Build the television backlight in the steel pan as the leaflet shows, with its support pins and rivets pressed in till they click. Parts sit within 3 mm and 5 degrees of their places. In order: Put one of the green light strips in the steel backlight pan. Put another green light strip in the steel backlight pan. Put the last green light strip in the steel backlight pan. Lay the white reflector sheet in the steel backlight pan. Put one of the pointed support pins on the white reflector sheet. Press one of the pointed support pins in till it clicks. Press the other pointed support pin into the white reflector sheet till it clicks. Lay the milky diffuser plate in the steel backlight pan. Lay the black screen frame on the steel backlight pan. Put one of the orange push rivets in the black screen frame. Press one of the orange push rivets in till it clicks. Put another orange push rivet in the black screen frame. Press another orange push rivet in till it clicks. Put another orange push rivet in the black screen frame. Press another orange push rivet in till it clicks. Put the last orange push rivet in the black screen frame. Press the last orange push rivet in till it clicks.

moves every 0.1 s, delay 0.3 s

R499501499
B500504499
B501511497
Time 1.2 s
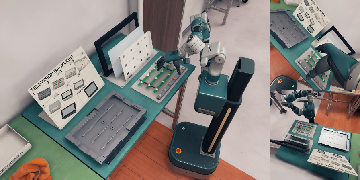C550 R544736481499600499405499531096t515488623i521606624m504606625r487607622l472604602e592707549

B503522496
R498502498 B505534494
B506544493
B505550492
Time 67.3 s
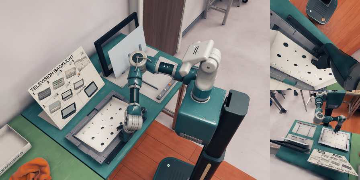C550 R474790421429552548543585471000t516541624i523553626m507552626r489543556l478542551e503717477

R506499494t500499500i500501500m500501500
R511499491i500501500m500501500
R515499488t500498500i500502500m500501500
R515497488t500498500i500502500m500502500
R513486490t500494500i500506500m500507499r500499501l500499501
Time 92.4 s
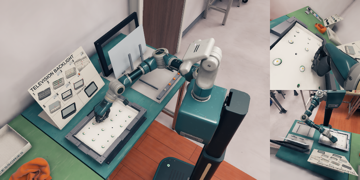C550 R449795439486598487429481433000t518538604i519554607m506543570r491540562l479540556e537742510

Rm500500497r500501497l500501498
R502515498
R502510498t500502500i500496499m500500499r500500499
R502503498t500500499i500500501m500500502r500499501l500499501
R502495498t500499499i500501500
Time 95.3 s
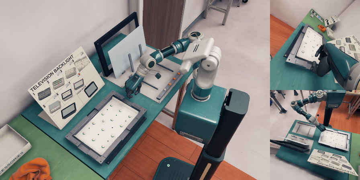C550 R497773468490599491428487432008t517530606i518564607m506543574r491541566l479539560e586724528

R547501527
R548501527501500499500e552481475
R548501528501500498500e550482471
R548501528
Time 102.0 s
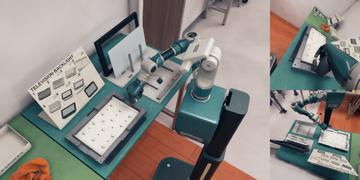C550 R493775455495600494427492432001t517534606i518557608m507544564r490543557l478542552e572728527

R458501463
R458502464
R466509470
R478520479
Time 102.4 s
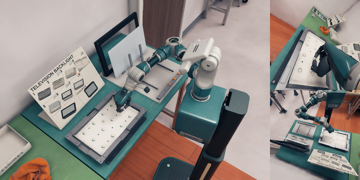C550 R478775441495600494427492432002t517534606i519557608m506545563r490543556l478542551e553731522

R490528490
R497530496e499511496
R501529499t500503499i500497499
R501526499t500502499m500499502r500499501l501500501
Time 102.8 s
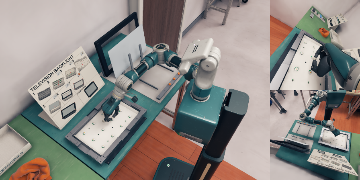C550 R464778429495600494427492432002t517534606i519557608m506545563r490543556l478541551e536736512

R501519499m500499503r500499503l501499502
R500509499m500499503l501499503
R500503499m500500502
hold
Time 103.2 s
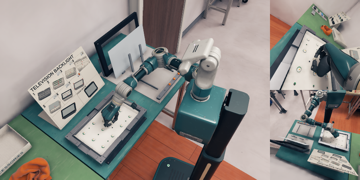C550 R463790429494600494427492432002t517534606i518557609m506545564r490543556l478541551e536741511

hold
hold
R501505498t501505498i501495498m500500501r500499501
R501509498t501507496i501493496m500500499r500500499l500500499
R501511499t501508496i501492496m500500498r499501498l500501498
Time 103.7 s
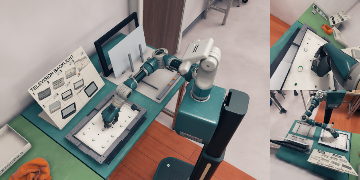C550 R463792429494600494427492432001t517534606i518557609m507544567r490542559l479540554e537742510

R500509499t501509496i502492496m500500497
R500509499r500501498l500501498
R501508498m500501498
R501507498i501491496r500500498
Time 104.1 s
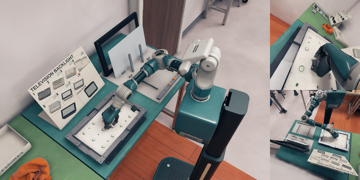C550 R463795429494600494427492432001t517534606i518557608m507544565r490542558l478541553e537743510

Rt502511495i501490495
R501504499t502512495i501488494
Rt502513494i502487492
Rt503514494i502485491r500501500
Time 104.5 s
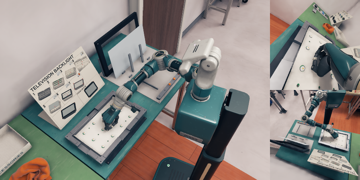C550 R463797428494600494427491432000t517536605i519556608m507545563r490543556l478542551e537745510

Rt504515492i501483489
Rt504515493
R501506500i504484490
R502509500
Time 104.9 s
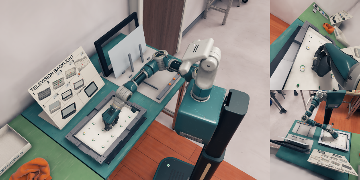C550 R463797428494600494428491432000t516537604i519556608m507545563r490543556l478542551e537745510

hold
hold
hold
R502503499t502507498i502491496
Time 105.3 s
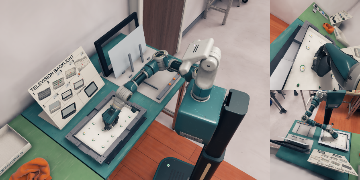C550 R463798429494600494428491432000t517538604i519556608m507545563r490543556l478542551e537745510

R502500498t500500501i500499500
R501500498t500499500i500501500
R501500498t500498500
R501498499499500501500t500498499i500501499
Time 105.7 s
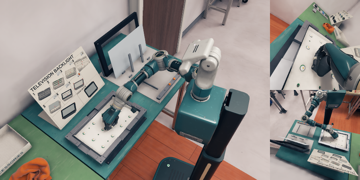C550 R463798429494600494427491432000t517537604i519557608m507545563r490543556l478542551e537745510

R501495499498500503500t500497501i500501499
R501494499497500504500
R501494499497500504500t500499500
R501494499497500503500t501501500i500502500m500499503r500498502l500499502
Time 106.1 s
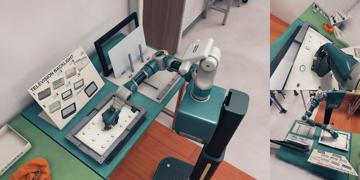C550 R463796429492599493428489432003t516534604i518559608m507545563r490543556l478542551e538745510

R501495499497500503500t501500501m500499506r500499503l501498503
Rm500500506r500498507l501498505
Rt500499501m500500506l500499503
Rt500499501m500499505r500500504
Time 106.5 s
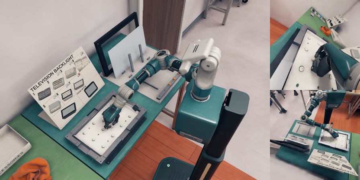C550 R463794428488599489428484432004t517534605i518561608m507544565r490542557l478541552e540745511

Rm500499504r500500502l500500502
R500500499r500500502
hold
Rt500505500i500495500r500499502l501500502
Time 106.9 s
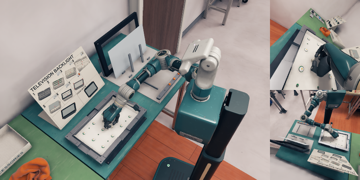C550 R463793428487598487428482433005t517533606i518562608m507544573r490541563l478539556e541746512

hold
Ri500495500
Ri500495500
Ri500495500
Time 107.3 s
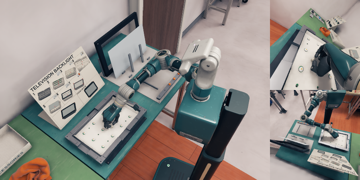C550 R463793429487598488428482433002t517535606i518559608m507543574r490540566l479539559e541745512

Rt500501500i500495500
Rt500502500i500497500
Rt500504500
R501503498t500500499i500498499
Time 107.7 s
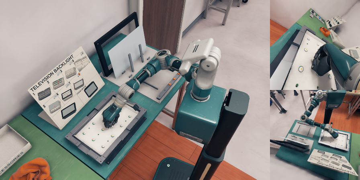C550 R463793429487598488428482433000t517537606i519553608m507543574r490540566l479539559e541745512

R501507499t501502498i501496497m500500498r500501498l500500499
R500511499t501503497i501494496m500500497r500500497l500500497
R500513499i501495497m500500497r500500497
R501515500t500504499m500500497r500500497l501500497
